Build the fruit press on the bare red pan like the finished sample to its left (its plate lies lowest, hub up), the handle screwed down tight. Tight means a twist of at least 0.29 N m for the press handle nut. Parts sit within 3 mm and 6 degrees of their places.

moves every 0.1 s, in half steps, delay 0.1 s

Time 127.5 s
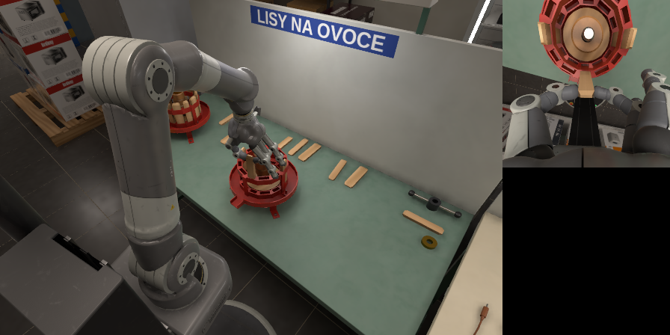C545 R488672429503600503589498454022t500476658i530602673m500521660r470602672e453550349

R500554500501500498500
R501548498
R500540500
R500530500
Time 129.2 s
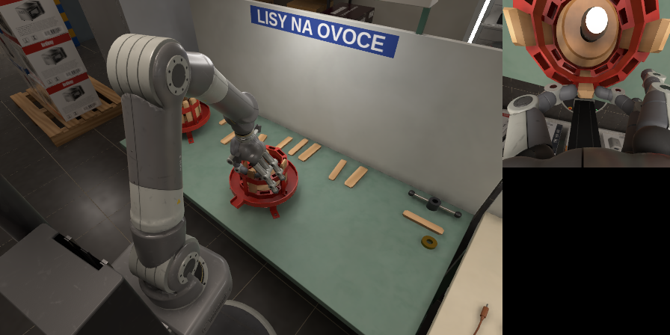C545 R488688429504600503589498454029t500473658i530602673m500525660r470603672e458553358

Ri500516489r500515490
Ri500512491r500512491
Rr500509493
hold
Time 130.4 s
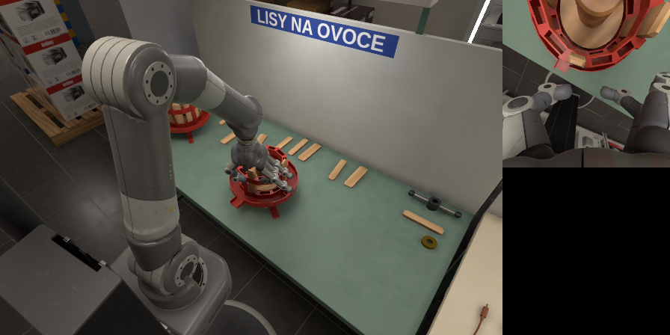C545 R492684415502600503599498487046t500464658i530620661m500534660r470624658e455550348

R608528473494444501500
R611528473496444499500i500503497
R611528473497444498500i500503497e566522519
R609528474495444496500i500506494e568524513
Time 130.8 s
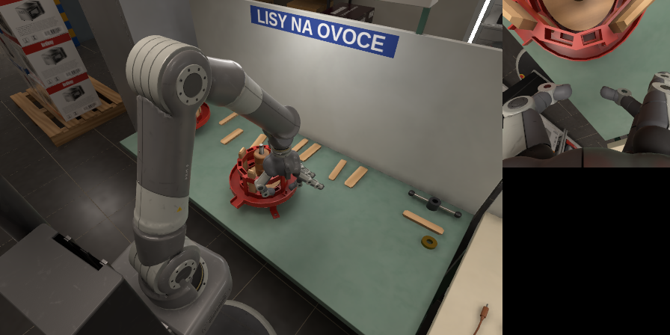C545 R516690409501600499596499530047t500464658i530618663m500534660r470623658e466553354

R609528474495444496500i500507494
R609528474495444496500
R609526474498444496500i500504497
R608526473498444496500i500503497
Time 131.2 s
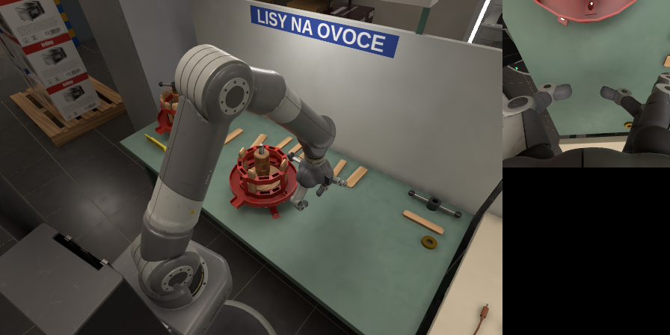C545 R540697403503600497574500567047t500464658i530623658m500534660r470623658e482560357

R608528473497444495500
R607528475498444493500
R608528473499444494500
R609526471499444494500
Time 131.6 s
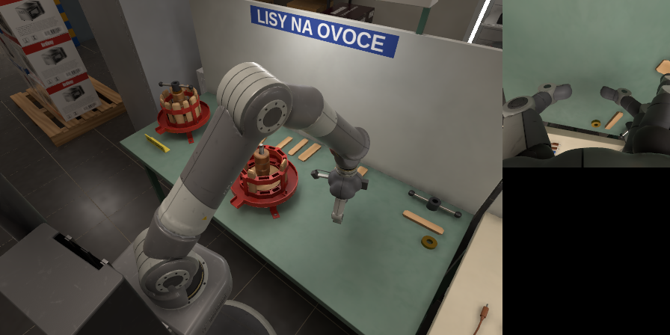C545 R561702398507600497544500590047t500464658i530625657m500534660r470623658e497568356

R609528474499444494500
R608528476499446494500
R608526473501444493500
R608526473502444494500
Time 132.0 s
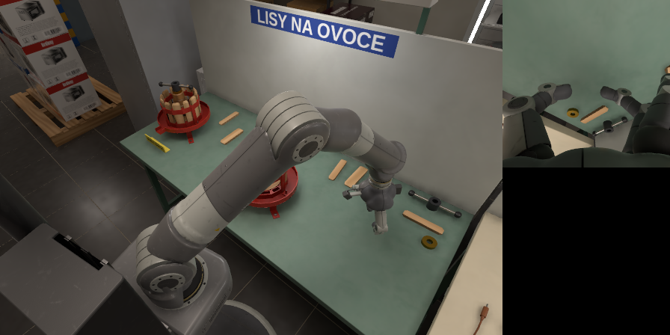C545 R586708392510600500502500600047t500464658i530625657m500534660r470623658e513579350

R609528471502444494500
R611528473503444492500
R609528474503446492500
R603526476502448494500
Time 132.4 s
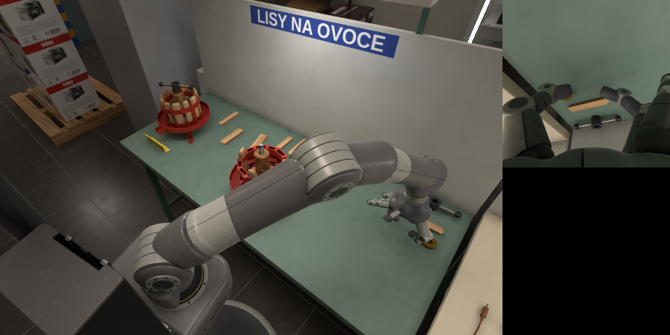C545 R613715385512599507455499589047t500464658i530625656m500534660r470623658e527596342

R593524479502452494500
R570518482504464495500
R546510488502476497500
R522504497500488497500
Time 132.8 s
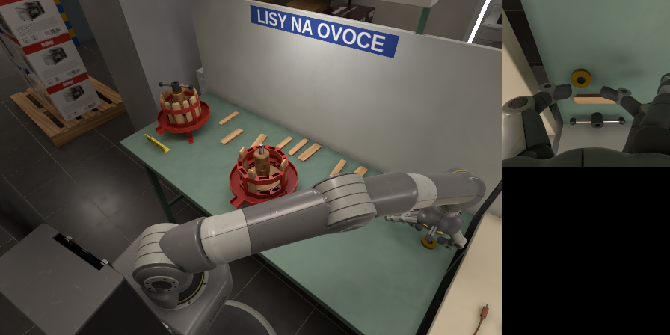C545 R631720380511599513429499570047t500464658i530625657m500534660r470623658e536616338

hold
hold
hold
R502512501501500498500
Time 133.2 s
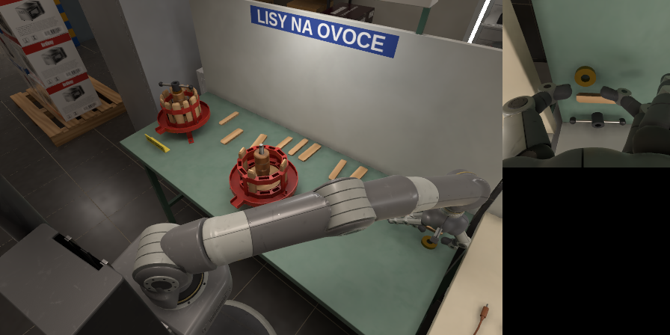C545 R633720380511599512427500568047t500464658i530625656m500534660r470623658e537620339

R502526501
R500534500
R500534500
R500526500
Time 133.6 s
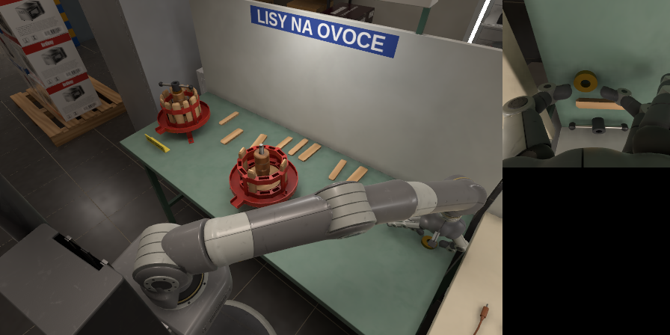C545 R633725381512598513427500568047t500464658i530625656m500534660r470623658e538623339

R500518500
R500510500
hold
hold
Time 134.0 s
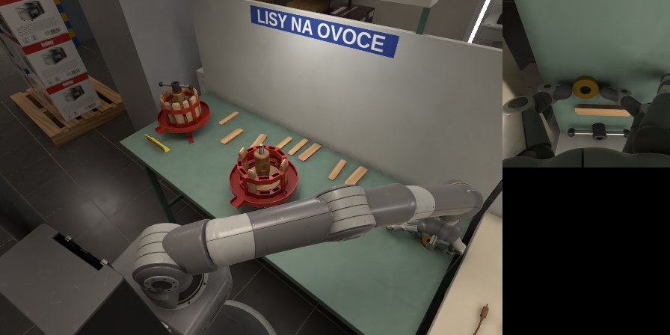C545 R633730381512598513427500568047t500464658i530625656m500534660r470623658e539626339

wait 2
Rt500507500m500495500
Rt500509500
Rt500507500m500495500
Rt500499500m500495500
Rt500500499i500499501m500496498r500501499
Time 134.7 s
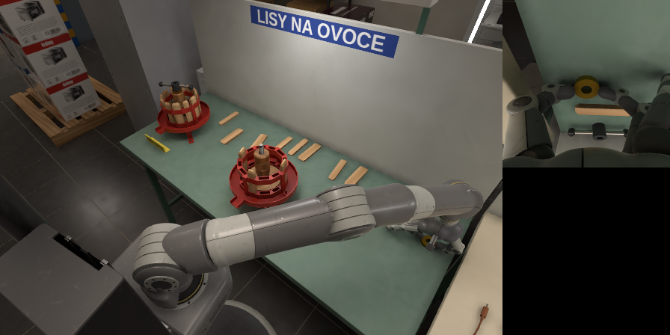C545 R633730381512598513427500568037t500470658i530625656m500530660r470623658e539626339

Rt500505498i500494505m500490496r500498502
Ri500493506r500495504
Rt500507498i500493506r500494505
Rt500507497i500492506m500491497r500495504
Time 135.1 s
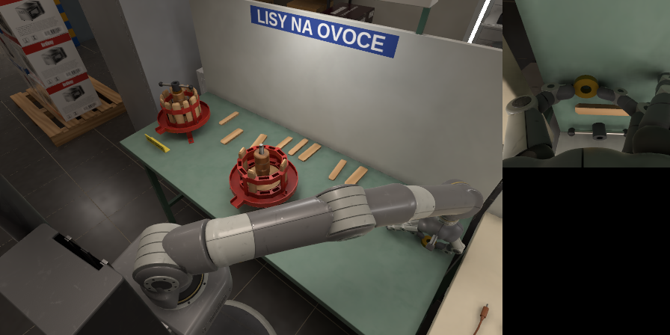C545 R633729381512598513427500568035t500469658i530621660m500528659r470621661e539626339

R500498500t500508497i500492506m500490497r500498502
R500492500i500492506m500489496r500499501
R500482500t500509496i500492505m500488496r500499500
R492470504498502499500
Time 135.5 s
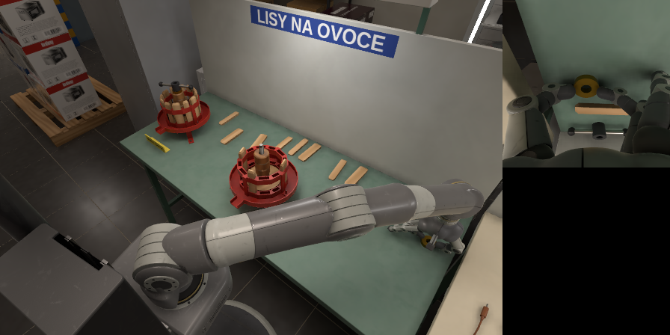C545 R633729381512598513427500568034t500470658i530613666m500528660r470614666e539625339

R480460510500506500500t500510496i500495503m500486495r500498501
R462454519500510500500i500493504m500485494r500501500
R441454527500516500500t500510495i500492505r500501499
R425454537500520500500i500493504m500486494r500501499e465410503
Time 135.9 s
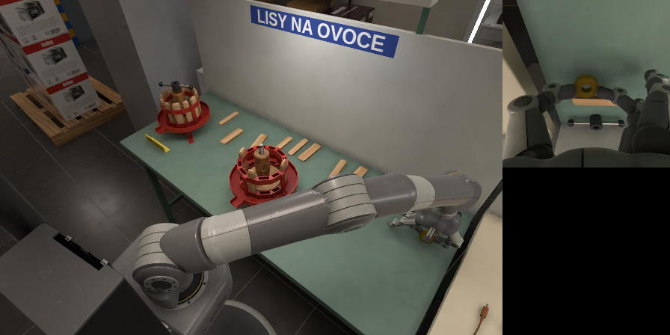C545 R629721383513598512430500571034t500471658i530605671m500528660r470608671e536615338

R422454541499522502500t500509496i500494503r500498501e461418507
R423454539499522502500m500487494r500495503e458424515
R423456536499520502500t500508496i500497501m500488495r500495503e454426520
R423456536500520503500i500497501r500495503e451432523
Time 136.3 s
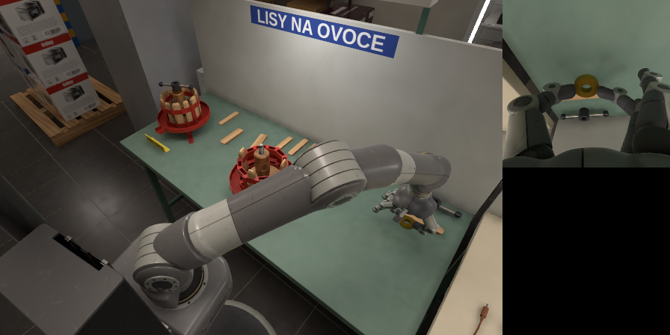C545 R612711391515598510443501582034t500471658i530597675m500528661r470607671e527596340

R423454539502522501500r500496502e450438524
R423456539500522500500
R422456538499520502500m500489495r500498501
R425456537499520502500r500497501
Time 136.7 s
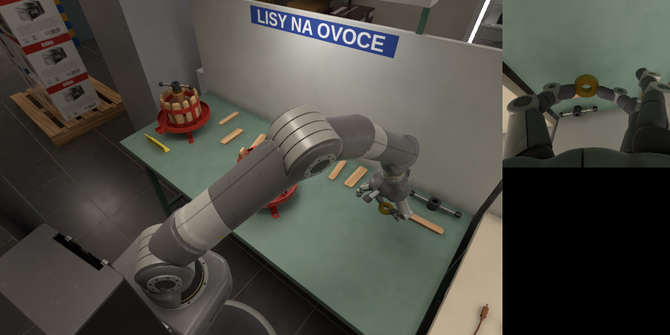C545 R595702399517598508457500590034t500471658i530595676m500528661r470601674e515581345

R425456537500522503500
R423456539500522503500
R425456537499520502500r500497501
R425456537499520502500
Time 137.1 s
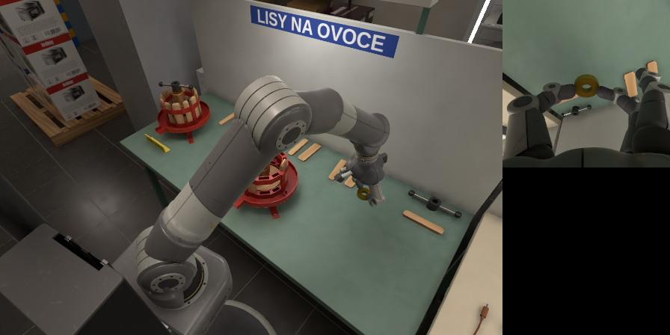C545 R580693407517598506471500596034t500471658i530595676m500528661r470598675e503570350

R425454537500522500500
R423454539500522500500
R422456538499522502500
R425458537499520502500
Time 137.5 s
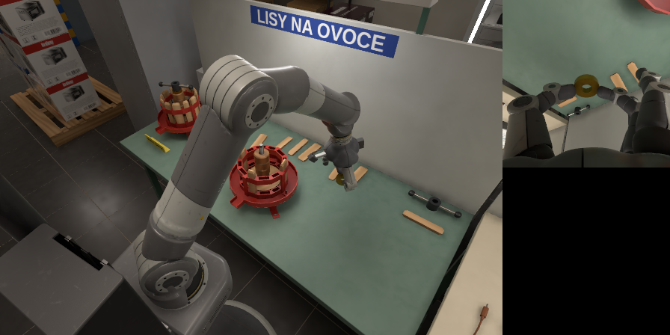C545 R561682416518598502489500599034t500471658i530595676m500528661r470596676e490563354

R425456537499520502500
R425456537500522503500
R423456539502522501500
R423458539500520500500
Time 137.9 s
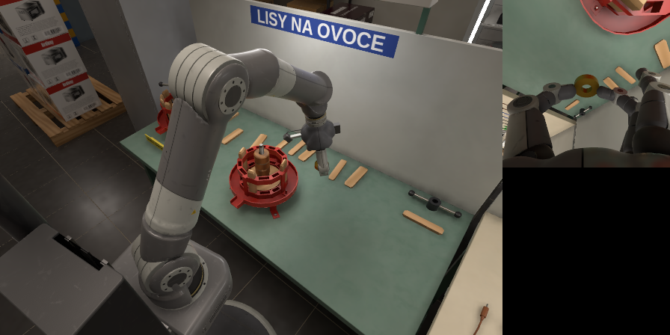C545 R544672425518598499506500600034t500471658i530595676m500528661r470596676e479558356

R422460538499520502500
R422466538499522502500
R421474539500522500500
R419482541500520500500
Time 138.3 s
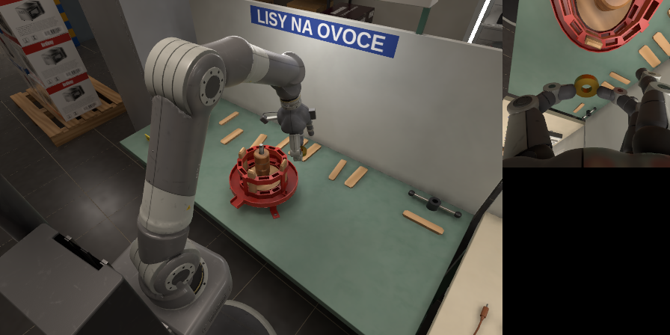C545 R527664433517598496522500598034t500471658i530595676m500528661r470596676e471556357

R418488542500520500500
R418496542499522502500
R415498543500522503500
R429504535502516501500e497506520
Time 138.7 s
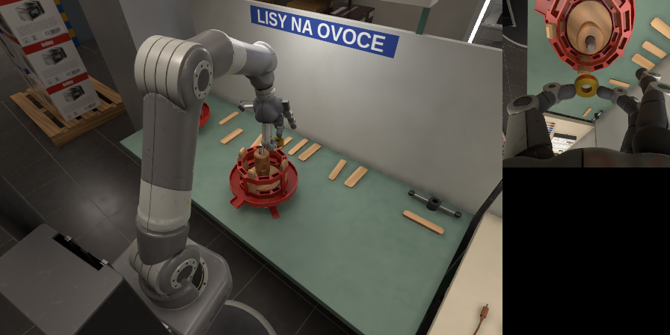C545 R509661442517598493538500592034t500471658i530595676m500528661r470596676e466556361

R453514521500510500500
R479516511500506500500
R493508505
hold
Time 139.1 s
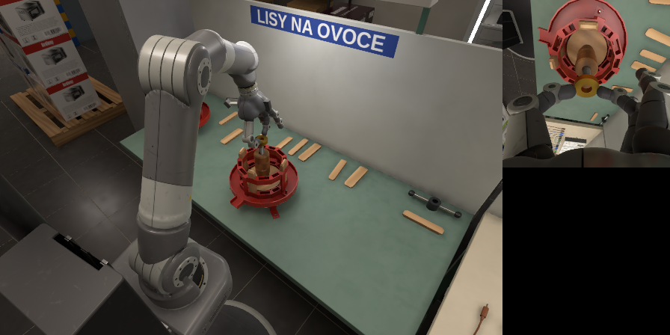C545 R498664448516598492547500588034t500471658i530595676m500528661r470596676e465557365

hold
hold
R498504499502500501500
R500508497504500501500
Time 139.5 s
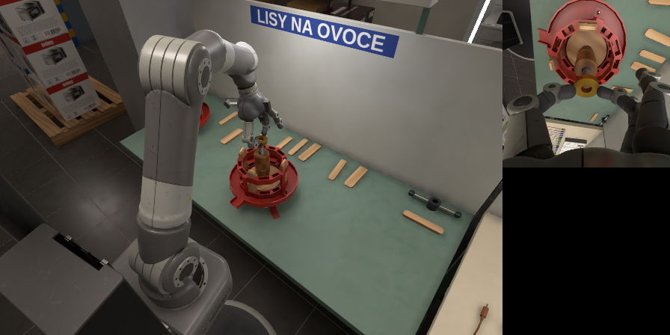C545 R497664448516598492547500588034t500471658i530595676m500528661r470596676e465557365

R500514497
R500518497504500498500
R498522499
R498522499
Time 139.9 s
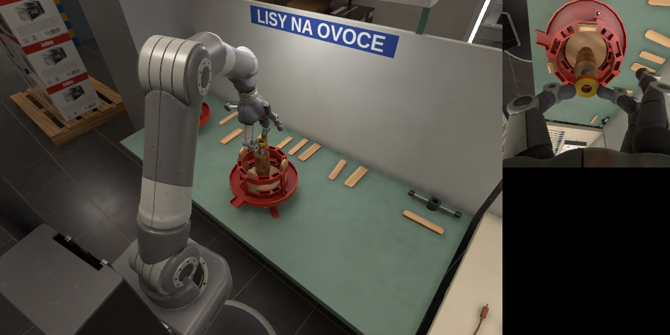C545 R497667448516599494547497588034t500471658i530595676m500528661r470596676e465557364

R500530500
R500536500
R500530500
R501518498
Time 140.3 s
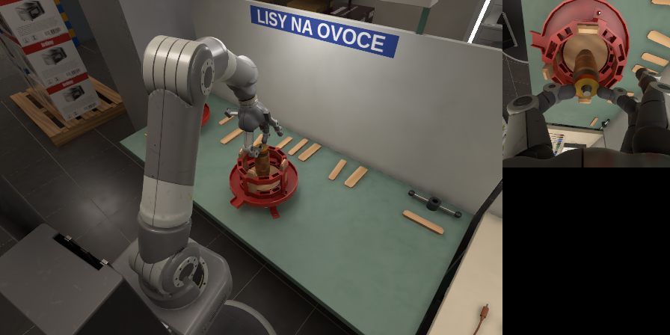C545 R497674448516599495547497588034t500471658i530595676m500528661r470596676e467558367

R501508498
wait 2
Rt500504499m500494498
Rt500500501m500499500
Rt500498500m500502500
Rt500497500m500503500
Rt500495500m500505500
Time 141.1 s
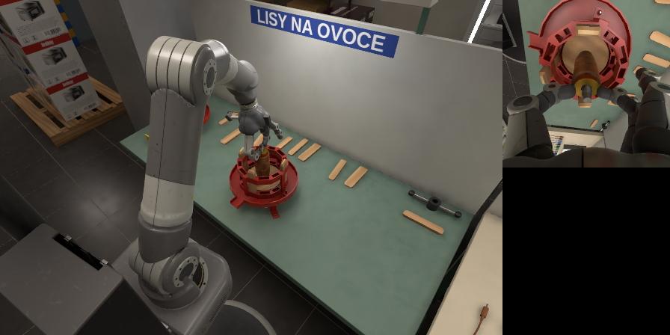C545 R497676448516599495547497588034t500470659i530595676m500528661r470596676e467558368

Rt500494500i500511494m500505500r500511494
Ri500519489r500519489
Ri500520488r500520488
Ri500518488r500517488
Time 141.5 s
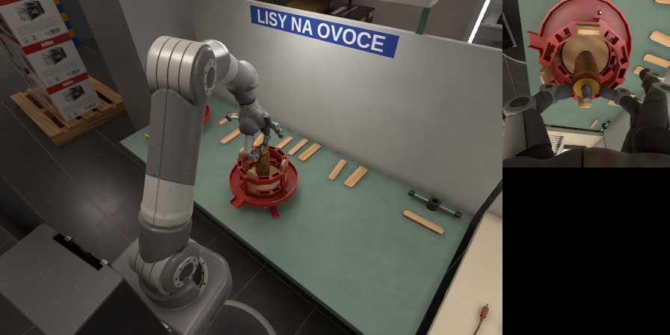C545 R497676447516599495547497588044t500466658i530600674m500533661r470601673e467559368

Ri500513491r500511491
Ri500508493m500500499r500508494
Ri500504496
Ri500502498
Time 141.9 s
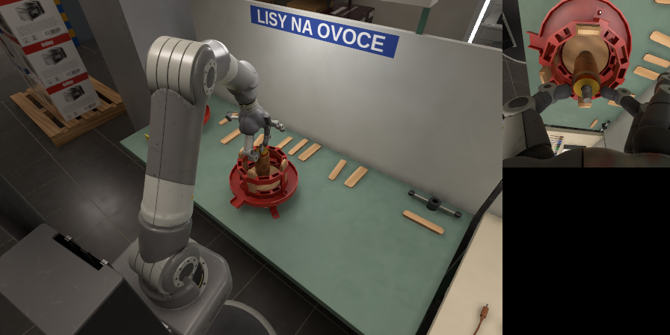C545 R497676448516599495547497588047t500464658i530622659m500534661r470622659e467559368

hold
hold
R504482498m500499500r500501499
R515464494500506500500t500502500i500498502m500495499r500499500
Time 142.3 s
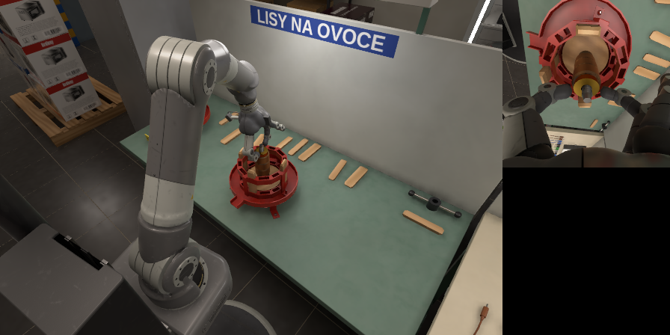C545 R497676447516599495547497588047t500464658i530624657m500534660r470624658e467559368

R549464483500526503500i500501500m500497500r500501499
R585476473502546504500t500502499i500499501m500496499r500501499
R603490469502556507500t500506497i500495505m500491497r500499500
R606502472503558505500t500503499i500500499m500499500r500503497
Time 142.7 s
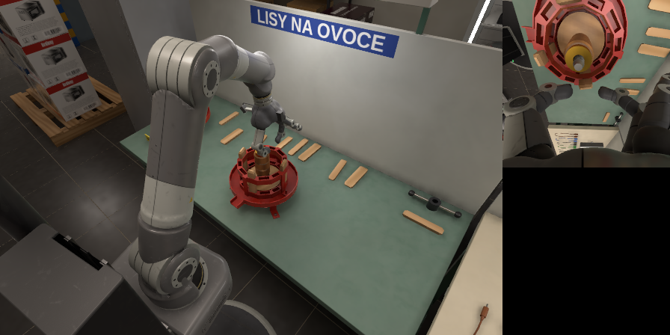C545 R511669443513599492567497574041t500466658i530623659m500530659r470621660e469558365

R603522482503558502500t500501500m500502501r500505496
R597542493503558502500i500504496m500504502r500505496
R592560503505558504500r500505496
R590572512506558502500
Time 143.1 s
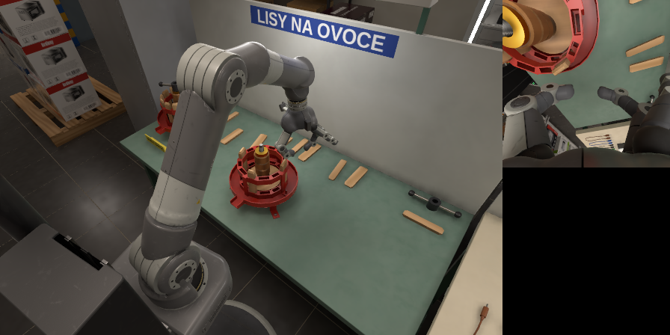C545 R533676440505599491593499537038t500468657i530624657m500529660r470623658e479564370

R587578515504556501500
R587578515506556499500
R587578515507558498500r500502498e562570531
R587578515507558498500
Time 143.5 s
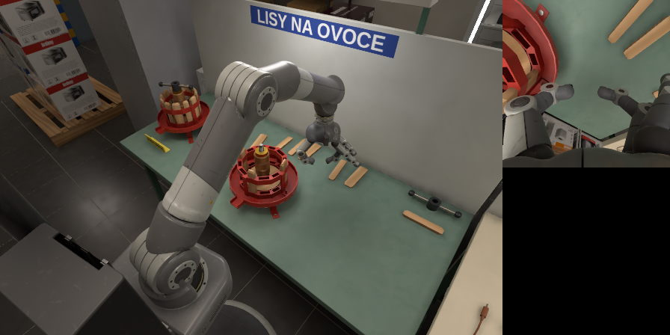C545 R552693443500600492600500493039t500467658i530625657m500529660r470623659e493578380

R586578517508558499500
R586578517508556496500
R583574514507554495500r500503497
R576568514507550495500
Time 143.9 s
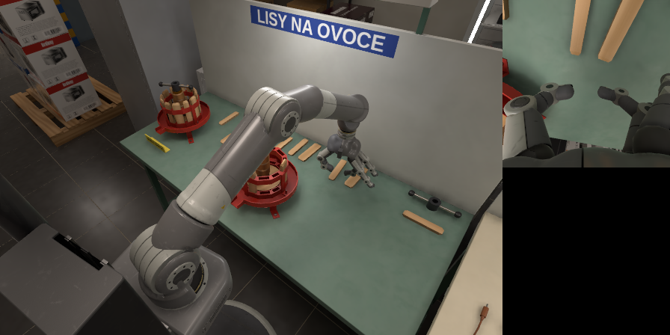C545 R571710446498600497587500451039t500467657i530625657m500529660r470623659e506597386

R557552512505538497500
R535532507504524498500
R516512505502512497500
hold
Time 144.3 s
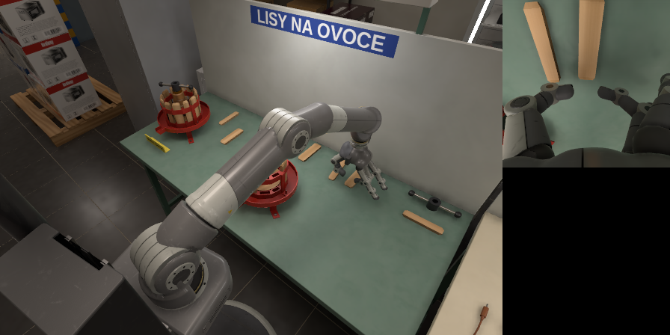C545 R582720448498600500572501430039t500467657i530625657m500529660r470622659e513613389

R499500502
hold
R500502500
R500512500
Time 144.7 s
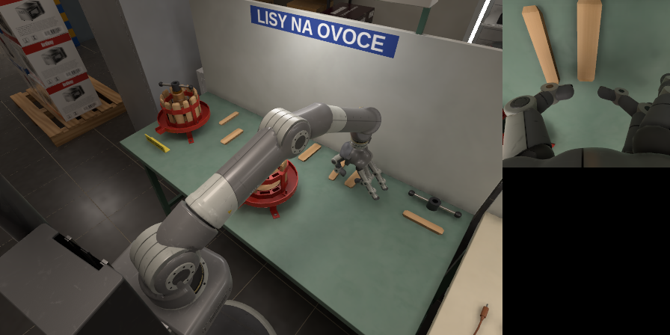C545 R582720448499600500571500430039t500467657i530625657m500529660r470622659e513613390

R500524500
R501534498
R501534498
R500528500
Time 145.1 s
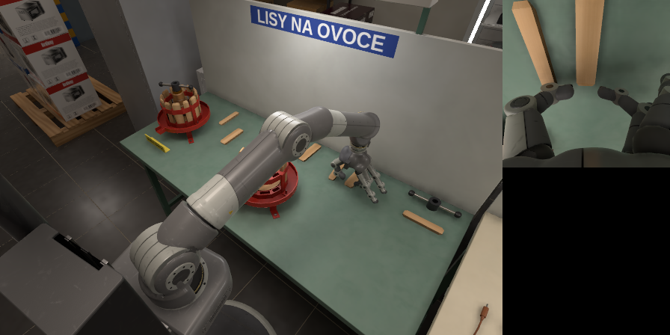C545 R582726448499600500571500430039t500467657i530625657m500529660r470622659e513616390

R500520500501498498500
hold
hold
hold
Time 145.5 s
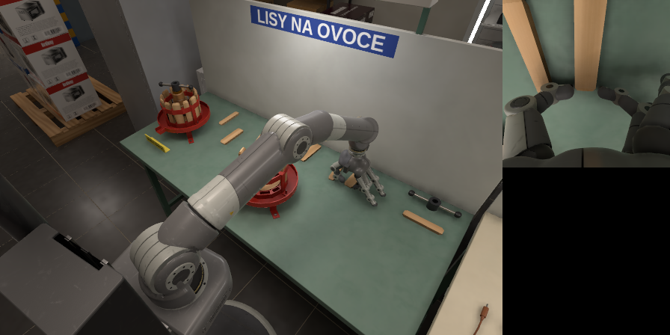C545 R583729448500600500572500431039t500467657i530625657m500529660r470622659e514618390

hold
R500500500t500505500m500496500r500502498
hold
Rt500505500m500495500
Rt500504500m500495500
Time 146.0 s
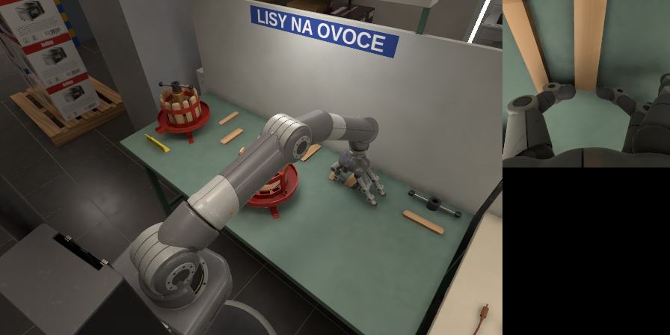C545 R583729448500600500572500431032t500471657i530625657m500526660r470622660e514618390

Rm500495500
Rt500499500m500499500
Ri500498502m500498499r500502498
Rt500500499i500495504m500497498r500499501
R497500500t500502499i500493506m500496499r500497502
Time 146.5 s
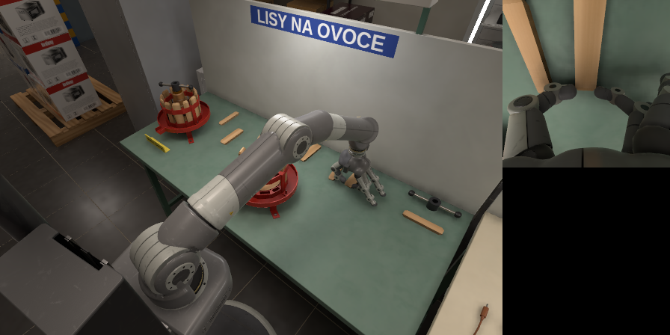C545 R583729448500600500572500431028t500472658i530624658m500523660r470621661e514618390

R486500499i500492506r500496503
R473500499500502500500i500493505
R457500497i500493505r500494504
R448500495i500495504r500494504
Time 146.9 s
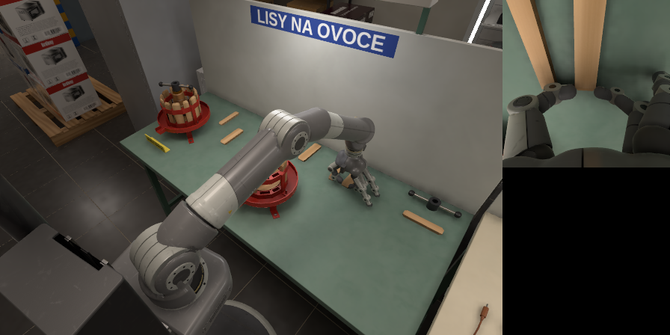C545 R578729448500600501571500430028t500472658i530615664m500523660r470617664e513615391

R452500496i500495503r500494504
R464498497i500495503r500494504
R479492494
R491482493
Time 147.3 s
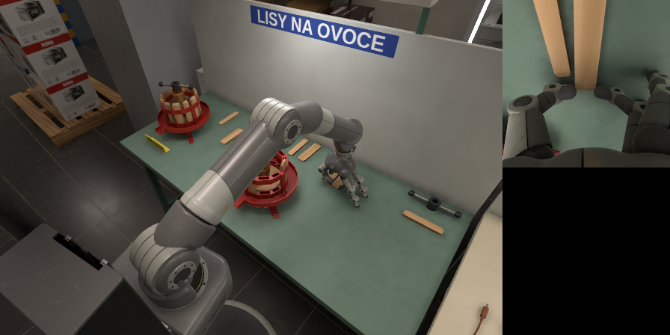C545 R569729447500600500571500430028t500472658i530608668m500523660r470609669e508606391

R490466490
R489450489
R490432490
R497422495
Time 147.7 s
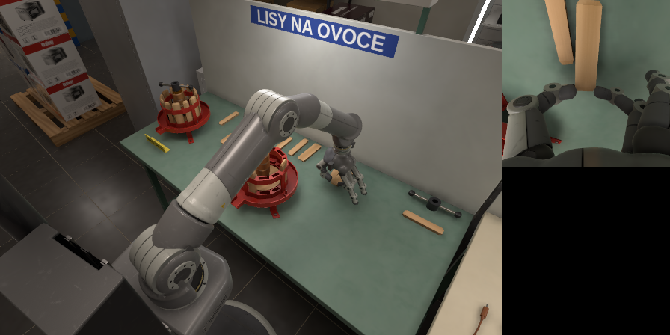C545 R567720445500600501571500430028t500472658i530608669m500523660r470608670e505599389

R503422505e493472487
R515430517
R536450536
R550470552
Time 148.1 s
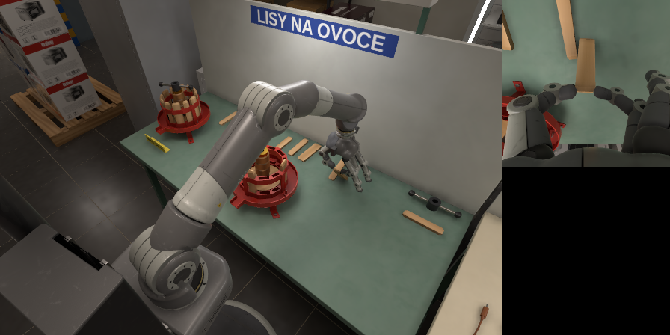C545 R569704447500600501571500430028t500472658i530608669m500523660r470607670e503592386

R552488554i500501500r500501499
R545496546r500502499
R531502532500500500500t500503499m500496498r500501499
R518506519
